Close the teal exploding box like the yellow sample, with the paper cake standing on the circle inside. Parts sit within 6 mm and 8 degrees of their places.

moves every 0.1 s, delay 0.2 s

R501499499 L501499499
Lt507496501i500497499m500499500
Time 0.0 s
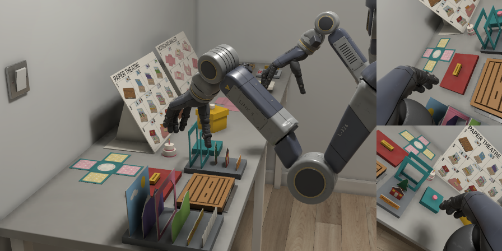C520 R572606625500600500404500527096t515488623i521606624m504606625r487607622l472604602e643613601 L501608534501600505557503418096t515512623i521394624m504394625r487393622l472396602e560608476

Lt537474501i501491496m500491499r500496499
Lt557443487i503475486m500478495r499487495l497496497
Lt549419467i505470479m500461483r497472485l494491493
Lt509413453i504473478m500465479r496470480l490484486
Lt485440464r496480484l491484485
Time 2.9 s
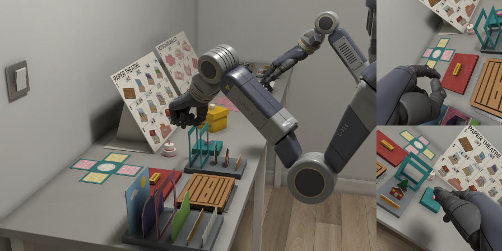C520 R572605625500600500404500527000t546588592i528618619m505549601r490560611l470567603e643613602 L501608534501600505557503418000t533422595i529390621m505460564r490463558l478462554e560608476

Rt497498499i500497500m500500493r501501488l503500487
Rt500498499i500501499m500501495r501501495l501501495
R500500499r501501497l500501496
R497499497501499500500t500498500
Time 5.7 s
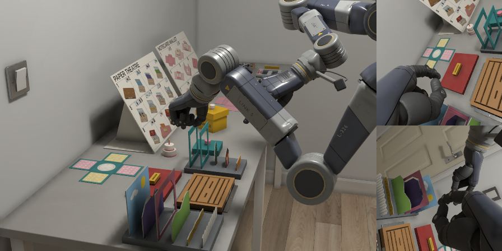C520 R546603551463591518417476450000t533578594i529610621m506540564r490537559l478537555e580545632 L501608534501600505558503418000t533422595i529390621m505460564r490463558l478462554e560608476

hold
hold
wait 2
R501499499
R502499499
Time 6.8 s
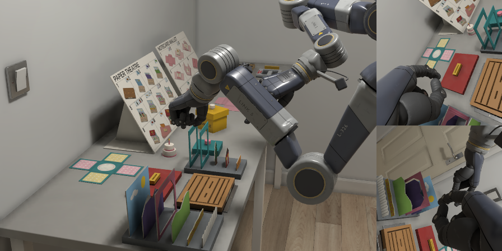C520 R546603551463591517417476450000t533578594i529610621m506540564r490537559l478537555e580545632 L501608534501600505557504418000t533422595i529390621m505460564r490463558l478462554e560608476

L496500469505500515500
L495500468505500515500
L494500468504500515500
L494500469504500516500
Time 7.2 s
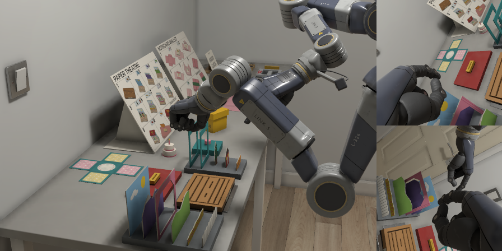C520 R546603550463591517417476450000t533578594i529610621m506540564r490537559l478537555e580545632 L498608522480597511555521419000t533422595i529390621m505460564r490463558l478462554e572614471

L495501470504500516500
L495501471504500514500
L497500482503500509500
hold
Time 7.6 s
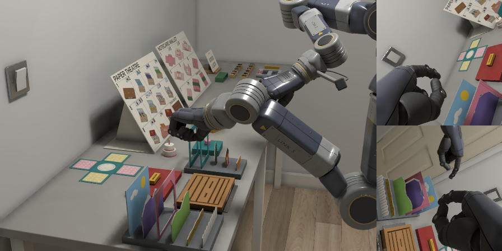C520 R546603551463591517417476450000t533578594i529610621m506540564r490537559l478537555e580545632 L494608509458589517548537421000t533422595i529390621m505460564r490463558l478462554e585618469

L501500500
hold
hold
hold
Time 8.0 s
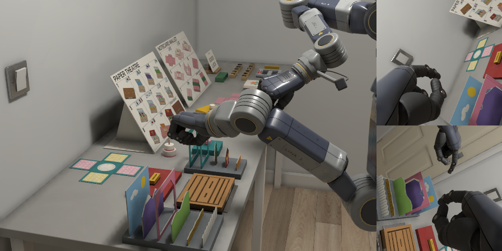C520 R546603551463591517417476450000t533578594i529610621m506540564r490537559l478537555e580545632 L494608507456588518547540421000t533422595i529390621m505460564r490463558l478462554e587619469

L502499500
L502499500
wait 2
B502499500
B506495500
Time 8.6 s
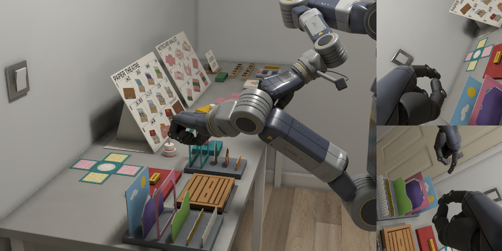C520 R546603551463591517417476450000t533578594i529610621m506540564r490537559l478537555e580545632 L494608507456588518547540421000t533422595i529390621m505460564r490463558l478462554e587619469

B513489499
L500500502 B520483499
R499501504500500500500 B527477498
B533472498
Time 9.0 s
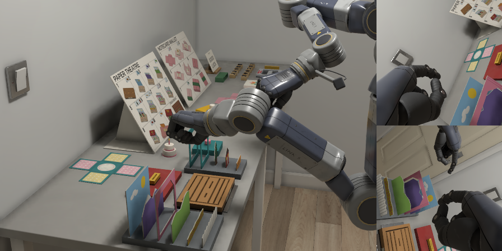C520 R544603554463591518417476450000t533578594i529610621m506540564r490537559l478537555e576545637 L492608511456588518547540421000t533422595i529390621m505460564r490463558l478462554e583619475

R500500502 B538468498
B543465498
B546462497
B549459497
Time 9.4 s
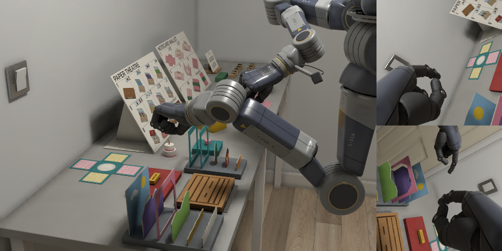C520 R530603574463591518417476450000t533578594i529610621m506540564r490537559l478537555e565545655 L478608531456588518546540421000t533422595i529390621m505460564r490463558l478462554e571619493

B551457497
B553456497
B553456497
B553457498
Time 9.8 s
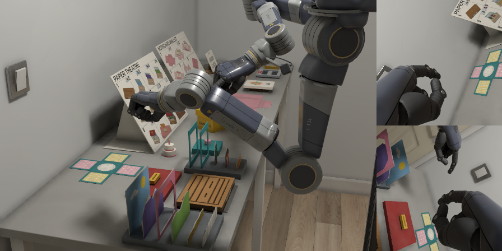C520 R516603596464591518416476451000t533578594i529610621m506540564r490537559l478537555e550545680 L464608553456588518546540420000t533422595i529390621m505460564r490463558l478462554e554619517

B551458498
B548460497
B545462497
B541466498
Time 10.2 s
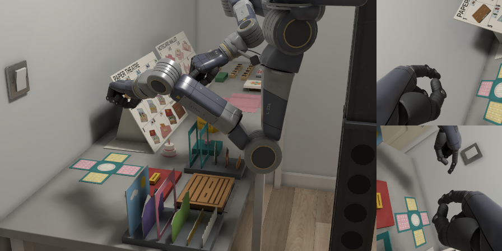C520 R500603621464591519416476452000t533578594i529610621m506540564r490537559l478537555e534545704 L447608580456588519545539420000t533422595i529390621m505460564r490463558l478462554e538619542

B536470498
B530475498
B524479499
B518485499
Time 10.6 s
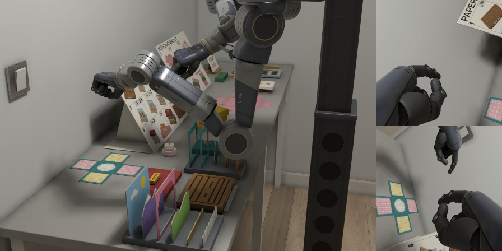C520 R488604641464591519415476452000t533578594i529610621m506540564r490537559l478537555e523545722 L435608600456588519545539420000t533422595i529390621m505460564r490463558l478462554e526619560

B511491499
hold
hold
hold
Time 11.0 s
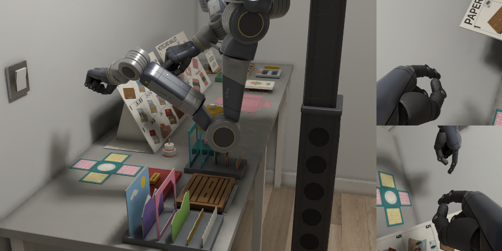C520 R483604649464591519415476452000t533578594i529610621m506540564r490537559l478537555e520545728 L430608608456588519544539419000t533422595i529390621m505460564r490463558l478462554e522619566

hold
hold
hold
hold
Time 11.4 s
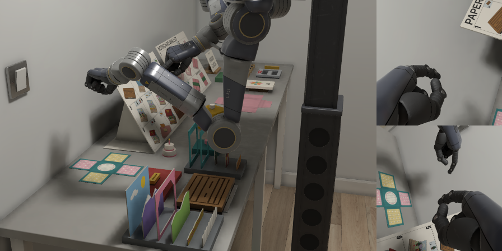C520 R484603648464591519415476452000t533578594i529610621m506540564r490537559l478537555e520545728 L431608606456588519544540420000t533422595i529390621m505460564r490463558l478462554e522619566

hold
hold
hold
R498512492499500496500 L499504500497506498500
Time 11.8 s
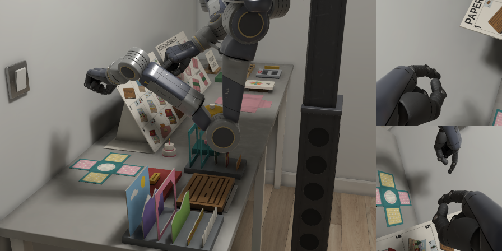C520 R484603648464591519415476452000t533578594i529610621m506540564r490537559l478537555e520545728 L430608607456588519544540420000t533422595i529390621m505460564r490463558l478462554e522619566

R494524484497500492500 L498511501494511495500
R492529480497500490500 L495520500493513494500
R493528480497500490500e486515487 L494527499492514494500
R494528480496500490500e487512485 L495530500492514494500
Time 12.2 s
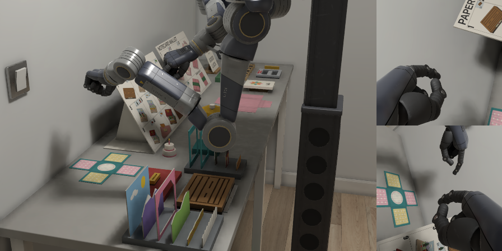C520 R482610644471594517414482453000t533578594i529610621m506540564r490537559l478537555e516551724 L430611607463591518537533413000t533422595i529390621m505460564r490463558l478462554e516617565

R494528481496500490500 L496530501493513495500
R494527481496500491500 L496530501493513495500
R494528481497500491500 L495531501493513494500
R493528482497500490500e490513484 L494531501492513494500
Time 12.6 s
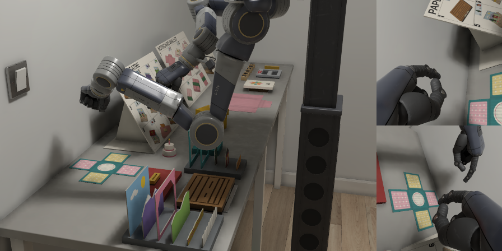C520 R479625634488599511411495454000t533578594i529610621m506540564r490537559l478537555e510557718 L427627607475596514518518403000t533422595i529390621m505460564r490463558l478462554e509615563

R493528482496500490500e491511484 L494531501492513495500
R494528483496500492500 L495531501493514495500
R496529485497500493500 L495530501493514495500
R497529489498500495500 L496530502492513495500
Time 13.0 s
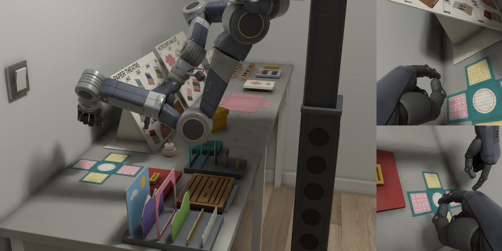C520 R476638626503600507411506454000t533578594i529610621m506540564r490537559l478537555e507563710 L424641607486599506499506400000t533422595i529390621m505460564r490463558l478462554e499611563

R498529493499500496500e498513490 L495531502492513495500
R499529497499500498500e500513492 L495531502493513494500
R500526499 L495528501493512495500
R501516501 L498517501496507497500
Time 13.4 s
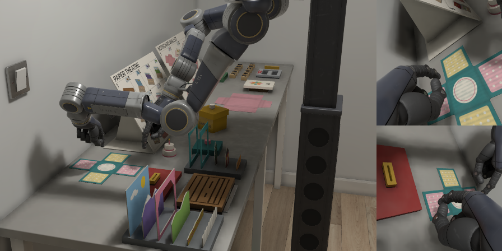C520 R475651622510599505412511454000t533578594i529610621m506540564r490537559l478537555e506570705 L422655607496600497478496402000t533422595i529390621m505460564r490463558l478462554e488603565

L501505500
hold
hold
hold
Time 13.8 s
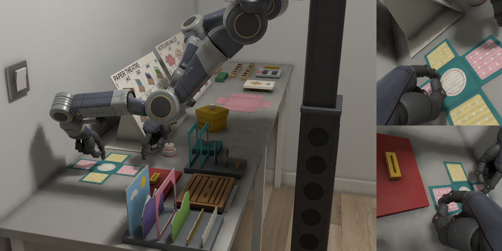C520 R475655622509599505412511454000t533578594i529610621m506540564r490537559l478537555e507573705 L421660607498600494472493404000t533422595i529390621m505460564r490463558l478462554e484600566

hold
hold
R501499501
hold
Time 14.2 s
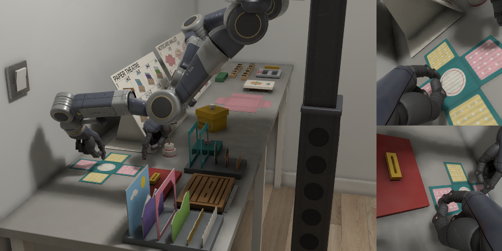C520 R475655622509599505412510454000t533578594i529610621m506540564r490537559l478537555e507573705 L421660607498600494472493404000t533422595i529390621m505460564r490463558l478462554e484600566

hold
hold
R501515501 L503509501499501500500
R501528502 L504517502
R500525502e503512494 L503515501
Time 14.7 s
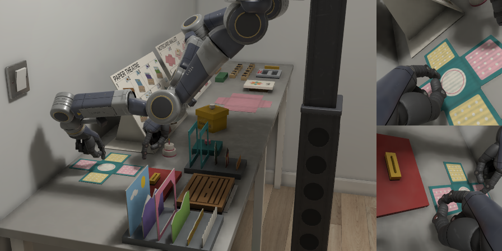C520 R475656622509599505412510454000t533578594i529610621m506540564r490537559l478537555e507574705 L421660607498600494472493404000t533422595i529390621m505460564r490463558l478462554e484600567

R499515502 L502509500
R497507501 L502504500
R496502501 Li499501501
R496501502
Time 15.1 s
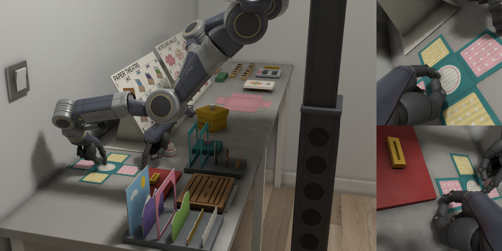C520 R475665623509599505412510453000t533578594i529610621m506540564r490537559l478537555e509578703 L422665608498600494472494404000t533422595i529390621m505460564r490463558l478462554e484600568

R496501503
R497500502i499500500
R498497502
R498492502i498501500
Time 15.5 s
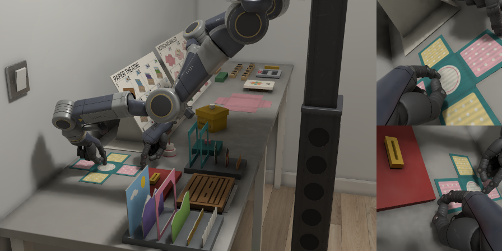C520 R473665623509600504412510453000t533578594i530608622m506540564r490537559l478537555e508578703 L422665608499600494472494404000t533422595i529390621m505460564r490463558l478462554e484599568

R497487502501501500500
R496484503i498502500
R494482503i497504499e494486502
R492482504i497505499e494484502
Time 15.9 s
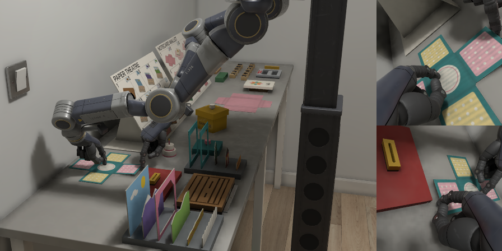C520 R473662623509599505412510453000t533578594i530606622m506540564r490537559l478537555e507575704 L422665608499600494472494404000t533422595i528389621m505460564r490463558l478462554e484600568

R492484504i497506498
R499491502500501502500 Li502502501
R507499500499501504500
R512508497502501504500i498505498
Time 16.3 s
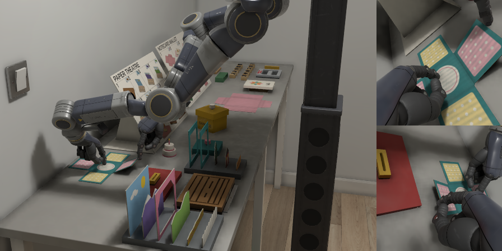C520 R470655624509600505412510453000t533578594i529607623m506540564r490537559l478537555e506571706 L422665608499600494472494404000t533422595i527389621m505460564r490463558l478462554e484599568

R514516494507501503500i501501499 L503503500498501501500i502502500
R509520492510500502500i502498500e491511476
R503520493510499501500e489506474 Li501502500
R501512496507499501500i501499501
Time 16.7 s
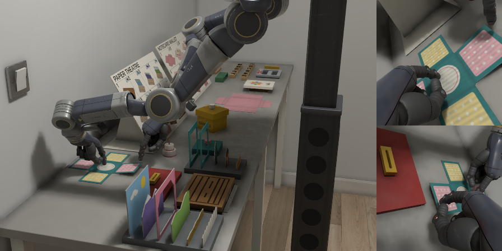C520 R475661623503599513411509455000t533578594i528611620m506540564r490537559l478537555e506577701 L422665608498600494472494404000t533422595i529389621m505460564r490463558l478462554e484600568

L503503499i501503501
hold
Ri500499500
R499499501 Li501504502
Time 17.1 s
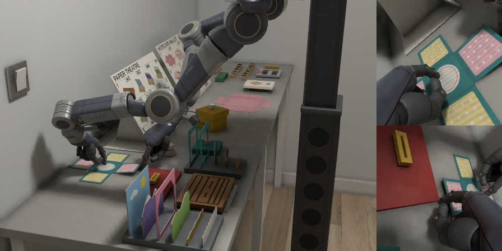C520 R475664622502598519412511454000t533578594i529611621m506540564r490537559l478537555e505578696 L422665608498600494472494404000t533422595i529389620m505460564r490463558l478462554e484600568

R496499503 Li501505502
R492499506499500499500
R493494506496500500500
R494489505493500503500 Li502505502
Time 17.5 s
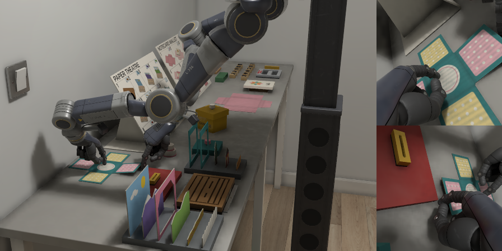C520 R473664623503598518412511454000t533578594i529609621m506540564r490537559l478537555e505577697 L422665608498600494472494404000t533422595i529389621m505460564r490463558l478462554e484600568

R491488506489501505500
R488490508487501507500i498503499 Li502505502
R485491509488501507500e517503522
R483491508491500506500i498503499
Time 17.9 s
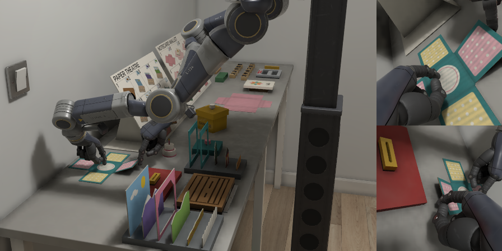C520 R469659625496600503412498453000t533578594i530609622m506540564r490537559l478537555e510578706 L422665608498600494472494404000t533422595i529390621m505460564r490463558l478462554e484600568

R479493508495500505500 Li501505502
R479494507497501504500
R479494506i499500500
R480495506499500501500
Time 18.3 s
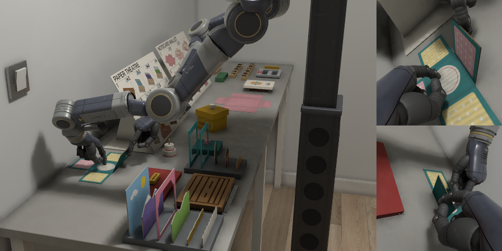C520 R461657627490599494412488454000t533578594i528611621m506540564r490537559l478537555e514578711 L422665608498600494472494404000t533422595i529390621m505460564r490463558l478462554e484599568

R481498506
R482501506e490490495
R486502504i501500501
R493501502
